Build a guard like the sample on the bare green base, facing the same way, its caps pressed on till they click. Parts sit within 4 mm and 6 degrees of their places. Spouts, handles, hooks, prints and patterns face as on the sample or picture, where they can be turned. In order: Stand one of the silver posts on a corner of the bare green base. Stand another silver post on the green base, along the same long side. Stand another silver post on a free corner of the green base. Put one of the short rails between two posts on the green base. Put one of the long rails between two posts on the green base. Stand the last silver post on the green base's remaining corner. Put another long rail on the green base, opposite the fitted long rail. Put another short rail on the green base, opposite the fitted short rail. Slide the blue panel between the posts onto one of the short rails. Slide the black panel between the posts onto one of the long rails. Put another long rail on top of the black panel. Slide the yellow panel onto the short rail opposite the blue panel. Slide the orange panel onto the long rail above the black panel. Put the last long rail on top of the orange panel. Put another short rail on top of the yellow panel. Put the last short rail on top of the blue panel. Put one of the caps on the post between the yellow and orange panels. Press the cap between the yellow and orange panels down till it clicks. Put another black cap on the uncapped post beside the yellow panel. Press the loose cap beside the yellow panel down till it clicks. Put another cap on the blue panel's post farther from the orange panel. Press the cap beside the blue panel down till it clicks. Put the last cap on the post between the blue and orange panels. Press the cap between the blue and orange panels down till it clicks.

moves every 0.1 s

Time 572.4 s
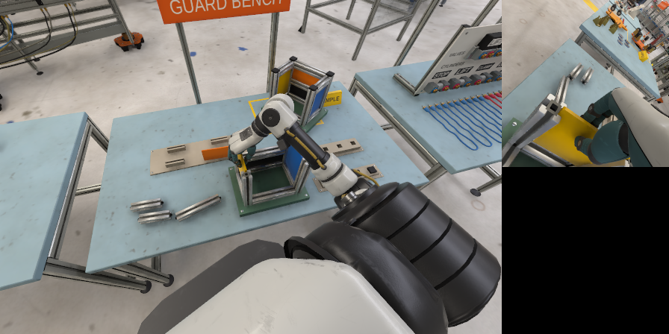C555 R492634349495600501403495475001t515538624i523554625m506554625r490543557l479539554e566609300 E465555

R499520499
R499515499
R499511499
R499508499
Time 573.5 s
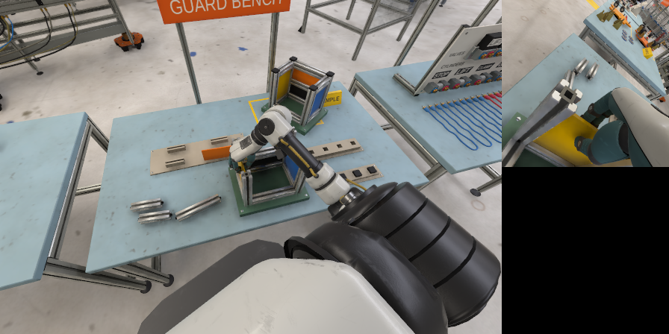C555 R492642349496600501403496475002t515537624i523554626m506555625r490543556l479539554e563614296 E465555

Rt500496500i500504500m500504500l500501500
Rt500491500i501512500m500511500r500499502l501500501
Rt500491500i500511500r500500504l500500503
Rt500495500i500507500r500499504l500500503
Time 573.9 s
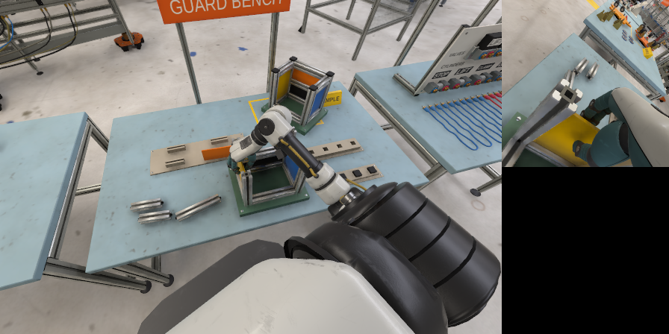C555 R492642349496600501403496475020t515529624i524564626m506564625r490542558l479539555e563614296 E465555

Rl500500503
Rr500497504
Rr500498504l501500502
Rr500499504
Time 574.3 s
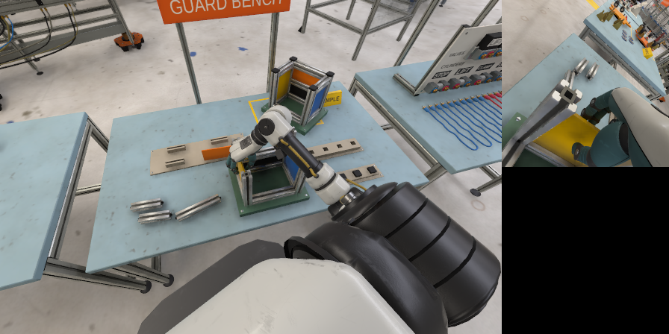C555 R492642349495600501403496475023t515528624i523566626m506566625r490540563l479539558e563614296 E465555

Rl501500502
Rr500500503l500500501
hold
Rr500501503
hold
R499500499499500500500
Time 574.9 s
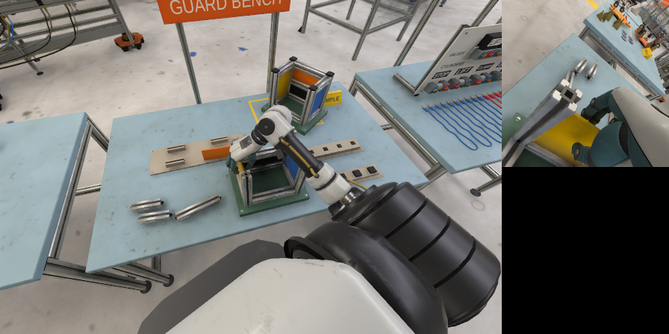C555 R492642349495600501403496475023t515528624i523566625m506566625r490540566l478539560e563613296 E465555

hold
hold
R499496500
R499489499
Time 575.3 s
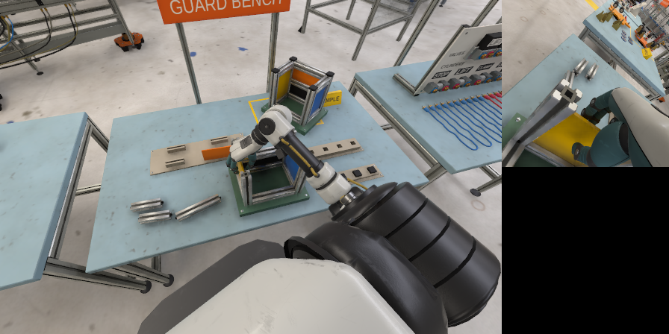C555 R492641349495600501403496475023t515528624i523566625m506566625r490541567l478539560e563613297 E465555

R499480499
R499473499r500500499
R499470500
R498469500500501500500
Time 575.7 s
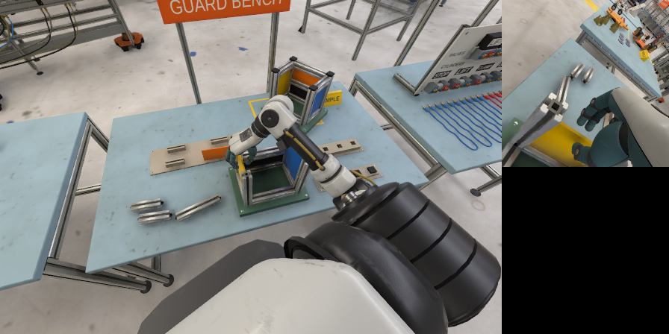C555 R492632349495600501403496475023t515528624i523566625m506566625r490541567l478539560e566609301 E465555

R496473501500503500500
R493479502500505500500
R488490505500509500500
R484500507499513500500
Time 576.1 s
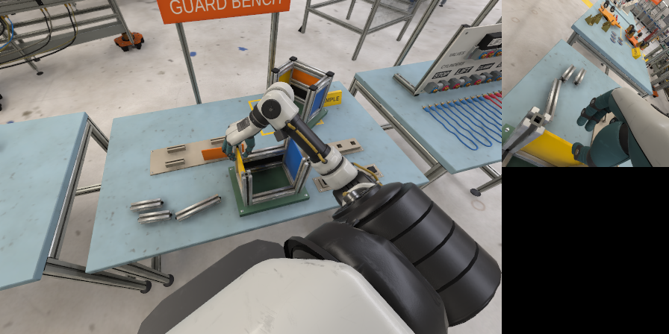C555 R490624350495600501402496482023t515528624i523566625m506566625r490541567l478539560e564608304 E465555

R480508509499517499500
R478512511500519499500
R478514512500520499500
R479514514500520499500
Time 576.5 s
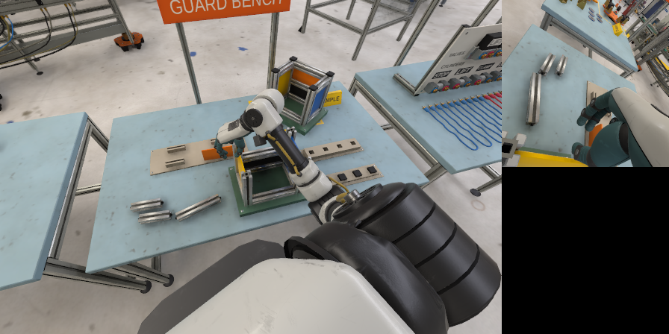C555 R482629355496600500400496508023t515528624i523566625m506566625r490541567l478539560e549617298 E465555

R481513515500520500500
R483513516501519500500
R485514517501520499500
R486513519500520499500
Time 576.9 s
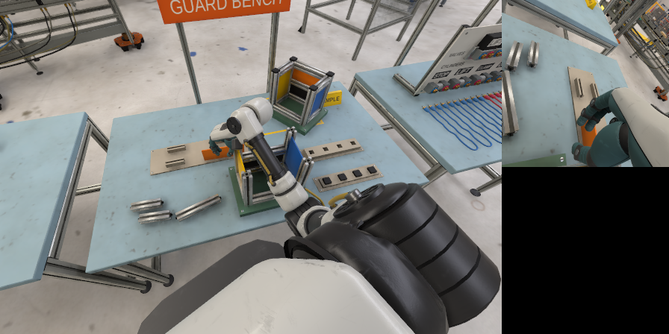C555 R475635362497600501406497535023t515528624i523566625m506566625r490541567l478539560e534621293 E465555

R488513520500520499500
R489514520500520499500
R489514520501520499500
R489513520501520499500
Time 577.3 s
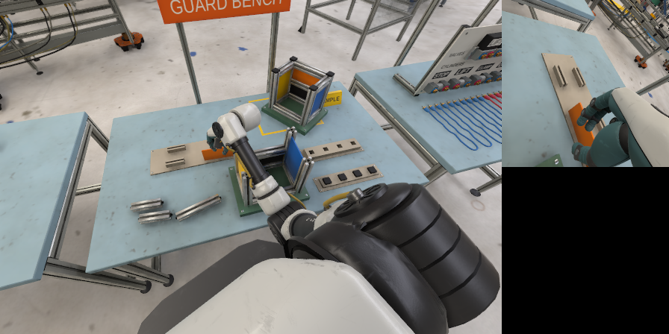C555 R471640369498600500418498557023t515528624i523566626m506566625r490541567l478539560e524622291 E465555

R489513521500520500500
R490513521500520500500
R490513521500520499500
R489513520501520499500
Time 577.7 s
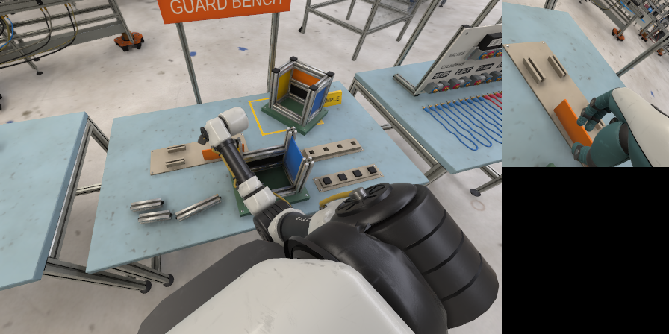C555 R467647379499600500439499580023t515528624i523566625m506566625r490541567l478539560e515620291 E465555

R489512520501520499500
R490513520500520499500
R490512520500519500500
R491512519500518500500
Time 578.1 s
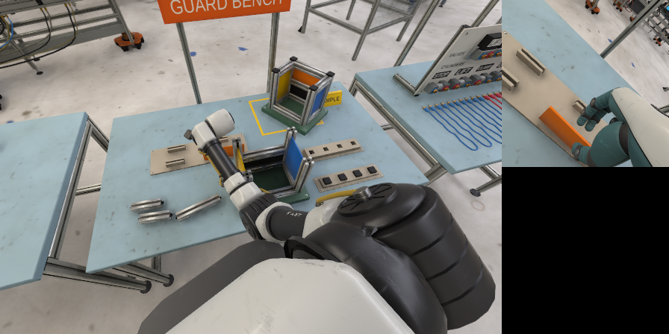C555 R463653388500600500463500593023t515528624i523566626m506566625r490541567l478539560e506615295 E465555

R492510515501515500500
R494509510501511499500
R497509505501506499500
R499509501500503500500
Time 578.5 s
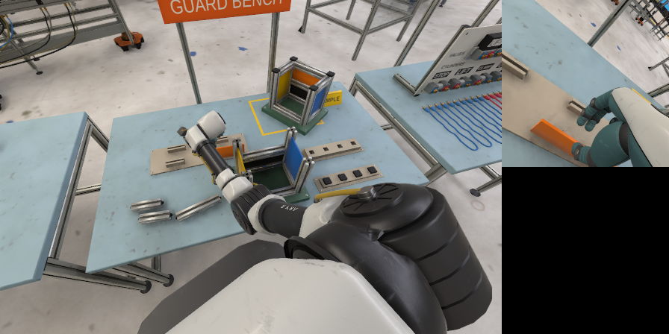C555 R461657393500600500479500598023t515528624i523566626m506566625r490541567l478539560e502612298 E465555

R500505499
R500501499
hold
hold
hold
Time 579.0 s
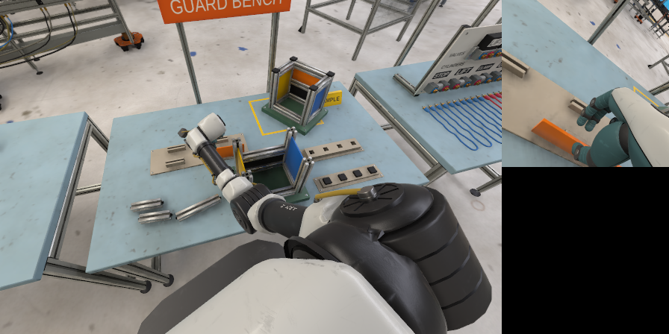C555 R460659393500600500480500598023t515528624i523566626m506566625r490541567l478539560e502612298 E465555

hold
hold
R501498499
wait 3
R500501499
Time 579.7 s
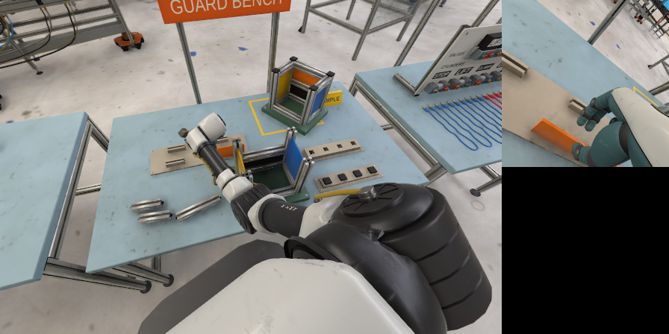C555 R461659393500600500480500598023t515528624i523566625m506566625r490541567l478539560e502612298 E465555

R500505499
R500512499
R500518499
R500520499
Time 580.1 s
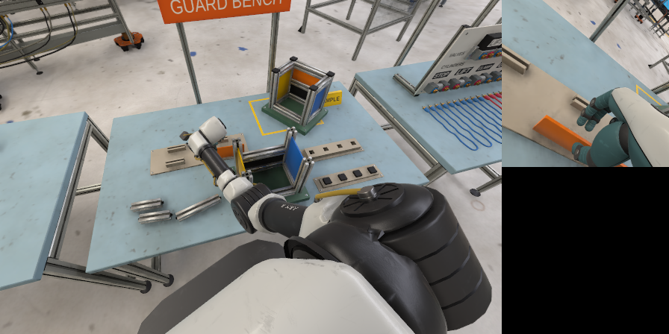C555 R461665393500600500480500598023t515528624i523566625m506566625r490541567l478539560e502611298 E465555

R500518499
R500513498
R500508498
R499504498
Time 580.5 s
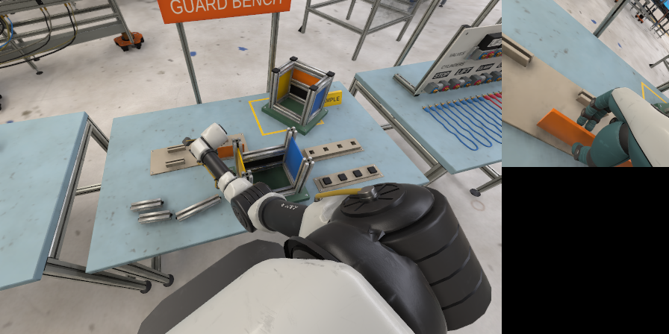C555 R461671393500600500480500598023t515528624i523566626m506566625r490541567l478539560e502611299 E465555

hold
R499498499
hold
hold
Rt500504500i501495500m500495500
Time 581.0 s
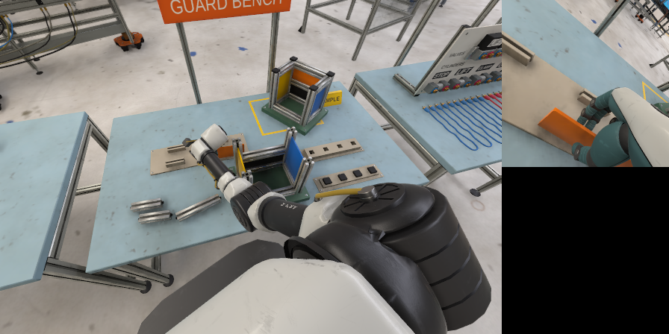C555 R461671393500600500480500598023t515528624i523566626m506566625r490541567l478539560e502611299 E465555

hold
Rt500504500i500494500m500495500
Rt500504500i500494500m500495500
Rt500504500i500494500m500495500
